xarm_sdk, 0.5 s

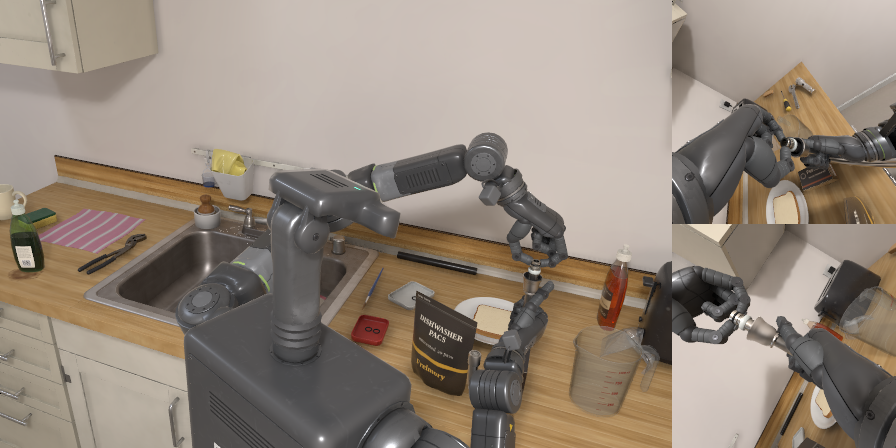R 517 -42 245, 55 80 25, 81 -58 7, 0, tips 64 97 78, 23 43 57, 5 42 52, -12 41 46, -28 38 49. L 501 -88 328, 5 -3 -100, -44 90 -5, 2, tips 18 -35 106, 18 -57 108, 6 -45 62, -10 -43 56, -22 -42 50. Base. Camera -418 -475 865, 64 62 -45, 70 -71 2
right.set_servo_cartesian([517.3, -41.7, 245.1, 14.8, -74.8, -139.7])
right.set_gripper_position(0)
right.move_thumb(64.0, 96.6, 78.3)
right.move_index(22.8, 43.1, 56.9)
right.move_middle(5.5, 42.5, 51.6)
right.move_ring(-12.1, 41.4, 46.2)
right.move_little(-28.2, 38.5, 49.0)
left.set_servo_cartesian([501.1, -87.6, 327.7, -177.2, 2.1, -154.0])
left.set_gripper_position(13)
left.move_thumb(18.0, -34.8, 106.3)
left.move_index(18.3, -57.4, 108.3)
left.move_middle(6.2, -45.1, 62.1)
left.move_ring(-10.4, -43.4, 55.5)
left.move_little(-21.9, -41.9, 50.3)
base.move(0.0, 0.0, 0.0)

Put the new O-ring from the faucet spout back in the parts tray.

right.set_servo_cartesian([517.5, -41.6, 243.1, 13.8, -75.0, -138.7])
right.move_thumb(64.5, 95.4, 79.5)
right.move_index(22.9, 44.9, 55.8)
right.move_middle(5.2, 45.5, 52.2)
right.move_ring(-12.1, 43.4, 45.7)
right.move_little(-28.4, 39.8, 48.2)
left.set_servo_cartesian([501.2, -86.7, 334.3, -177.3, 2.2, -154.0])
left.set_gripper_position(0)
left.move_thumb(20.2, -52.6, 95.5)
left.move_index(22.4, -39.8, 95.7)
left.move_middle(6.2, -45.1, 62.0)
left.move_ring(-10.6, -43.6, 55.3)
left.move_little(-21.4, -42.0, 50.2)
base.move(0.1, 0.0, 0.0)
